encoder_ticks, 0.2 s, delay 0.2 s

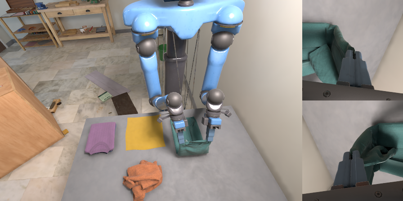R joints -19 11 130 -4 -107 -75, 515 -80 956, 55 12 -83, -83 0 -55, 4. L joints -21 11 130 -5 -107 -74, 516 68 955, 55 -12 -83, 83 -1 56, 3. Torso joints 602. Base. Camera 847 -215 1643, -68 0 -73, 7 100 -6
1828,2170,3533,2001,827,1194,4,1807,2174,3522,1987,835,1203,3,602,0,0,2048

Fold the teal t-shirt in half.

1827,2168,3537,1999,825,1194,6,1806,2172,3526,1986,836,1203,0,602,-2,0,2048
